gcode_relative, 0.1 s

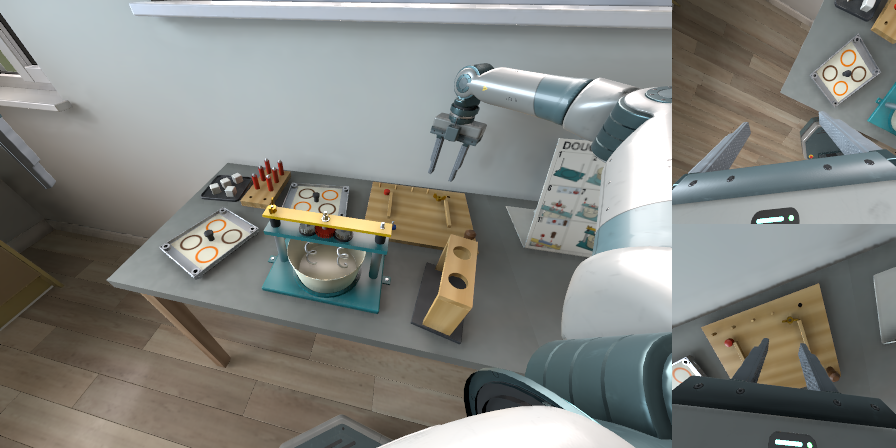R 630 -596 140, 0 1 -100, -89 -46 0, 56. L 678 386 312, 0 0 -100, 0 -100 0, 128. Base. Head -22 44. Camera 132 -32 567, 66 -27 -70, -37 -93 0

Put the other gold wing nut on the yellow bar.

T1 G91 G1 X1.8 Y-8.7 Z-10.9 A0.0 B0.0 C4.1 S55.9
